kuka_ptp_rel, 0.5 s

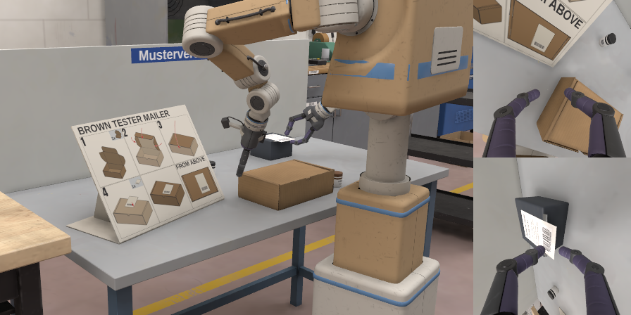R joints 66 50 -120 70 7 -10 -66, 549 -409 91, 72 14 -68, -70 12 -71, 22, tips 0 -20 146, 0 19 147. L joints 81 21 -121 113 -43 -45 -72, 372 116 121, 43 -21 -88, 40 -83 39, 39, tips 0 28 146, 0 -28 147. Torso joints 638. Base. Camera -568 1355 548, 59 -77 -25, -79 -62 2

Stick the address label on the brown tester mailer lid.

R: PTP_REL {A1 -1.17, A2 -2.72, A3 0.74, A4 -5.64, A5 -0.27, A6 2.80, A7 1.01}
R: GRIP(19.7)
R: SET_thumb({thumb_x 0.0, thumb_y 3.1, thumb_z 0.0})
R: SET_index({index_x 0.0, index_y -2.7, index_z -0.1})
L: PTP_REL {A1 0.00, A2 -0.02, A3 0.00, A4 0.03, A5 -0.04, A6 -0.03, A7 0.05}
